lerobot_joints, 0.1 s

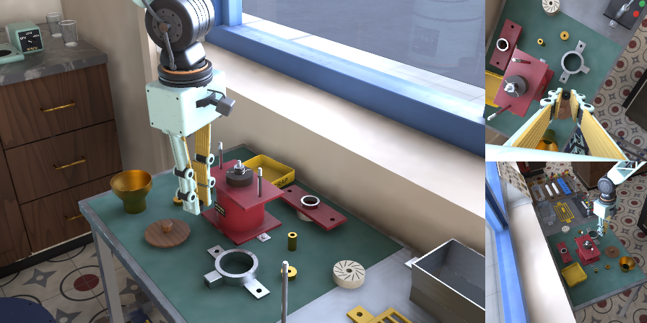R joints 56 39 105 2 36 -168, 461 -626 135, 2 1 -100, -94 -35 -2, 22. Torso joints 163. Base. Camera 68 -1357 677, 49 72 -49, 82 -57 -2
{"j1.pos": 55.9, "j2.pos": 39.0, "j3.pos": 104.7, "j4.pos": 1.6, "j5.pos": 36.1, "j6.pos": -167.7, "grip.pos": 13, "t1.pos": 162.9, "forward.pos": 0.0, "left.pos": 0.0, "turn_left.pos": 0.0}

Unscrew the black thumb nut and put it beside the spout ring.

{"j1.pos": 58.7, "j2.pos": 41.1, "j3.pos": 107.1, "j4.pos": 0.0, "j5.pos": 31.7, "j6.pos": -163.4, "grip.pos": 0, "t1.pos": 162.9, "forward.pos": 0.1, "left.pos": -0.1, "turn_left.pos": 0.0}
